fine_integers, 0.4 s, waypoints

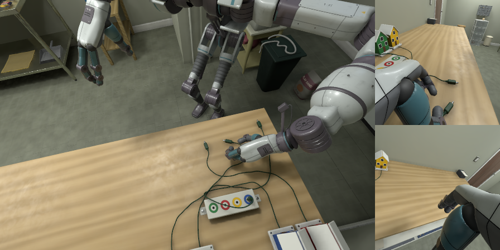R 661 26 1172, 0 0 -100, 100 0 0, 119, tips 21 -14 152, 30 130 154, 6 130 155. L 584 448 893, -18 -56 -81, -95 31 0, 14, tips 24 -34 133, 26 -83 135, 9 -55 94. Base. Camera 878 494 1540, -37 -34 -87, -55 83 -9
66083,2618,117213,-22214,-22195,5,11900,2127,-1359,15190,2996,12957,15361,573,13024,15452,58385,44792,89265,15242,-20873,4970,1423,2442,-3411,13310,2573,-8270,13503,853,-5477,9360,0,0,0

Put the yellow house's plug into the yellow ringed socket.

66111,2615,117198,-22223,-22200,5,11900,2124,-1353,15192,2996,12954,15362,572,13023,15453,55960,45463,89220,20352,-17087,6607,1445,2438,-3404,13310,2526,-8334,13459,850,-5476,9348,19,-1,-1
